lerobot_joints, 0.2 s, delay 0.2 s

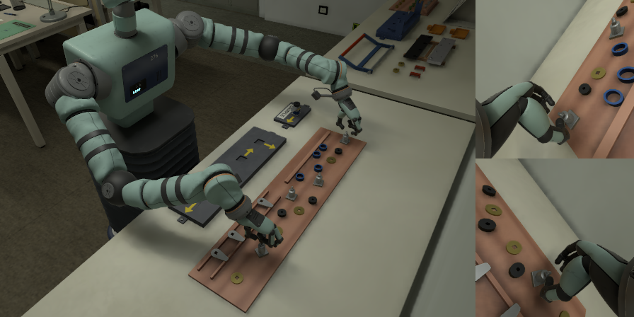R joints 57 27 -13 74 55 -90 38, 685 -207 43, 0 1 -100, 99 17 0, 17, tips 14 19 91, 14 60 92, 6 36 63. L joints 60 55 -37 69 84 -66 22, 676 326 42, 0 -1 -100, -96 26 0, 17, tips 14 -18 90, 14 -60 92, 5 -36 63. Torso joints 181. Base. Camera 991 -681 795, -47 60 -65, 81 58 -5
{"right_j1.pos": 57.4, "right_j2.pos": 27.1, "right_j3.pos": -13.0, "right_j4.pos": 73.6, "right_j5.pos": 55.3, "right_j6.pos": -89.6, "right_j7.pos": 37.6, "right_grip.pos": 21, "right_thumb_x.pos": 13.8, "right_thumb_y.pos": 18.7, "right_thumb_z.pos": 90.9, "right_index_x.pos": 13.9, "right_index_y.pos": 60.4, "right_index_z.pos": 91.6, "right_middle_x.pos": 5.6, "right_middle_y.pos": 36.4, "right_middle_z.pos": 62.5, "left_j1.pos": 60.5, "left_j2.pos": 55.1, "left_j3.pos": -37.3, "left_j4.pos": 69.4, "left_j5.pos": 83.9, "left_j6.pos": -66.3, "left_j7.pos": 22.2, "left_grip.pos": 21, "left_thumb_x.pos": 13.6, "left_thumb_y.pos": -18.3, "left_thumb_z.pos": 90.2, "left_index_x.pos": 14.0, "left_index_y.pos": -60.0, "left_index_z.pos": 91.5, "left_middle_x.pos": 5.0, "left_middle_y.pos": -36.2, "left_middle_z.pos": 62.6, "t1.pos": 180.5, "forward.pos": 0.0, "left.pos": 0.0, "turn_left.pos": 0.0}

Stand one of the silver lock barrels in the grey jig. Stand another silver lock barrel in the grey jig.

{"right_j1.pos": 56.1, "right_j2.pos": 26.7, "right_j3.pos": -13.6, "right_j4.pos": 72.5, "right_j5.pos": 53.6, "right_j6.pos": -86.4, "right_j7.pos": 36.2, "right_grip.pos": 21, "right_thumb_x.pos": 13.8, "right_thumb_y.pos": 18.4, "right_thumb_z.pos": 90.4, "right_index_x.pos": 13.8, "right_index_y.pos": 60.4, "right_index_z.pos": 91.3, "right_middle_x.pos": 5.4, "right_middle_y.pos": 36.4, "right_middle_z.pos": 62.7, "left_j1.pos": 59.1, "left_j2.pos": 54.0, "left_j3.pos": -37.5, "left_j4.pos": 68.4, "left_j5.pos": 82.4, "left_j6.pos": -64.0, "left_j7.pos": 21.0, "left_grip.pos": 21, "left_thumb_x.pos": 13.6, "left_thumb_y.pos": -18.9, "left_thumb_z.pos": 90.0, "left_index_x.pos": 13.7, "left_index_y.pos": -60.1, "left_index_z.pos": 91.6, "left_middle_x.pos": 4.9, "left_middle_y.pos": -36.0, "left_middle_z.pos": 62.2, "t1.pos": 180.5, "forward.pos": -0.1, "left.pos": 0.1, "turn_left.pos": 0.0}
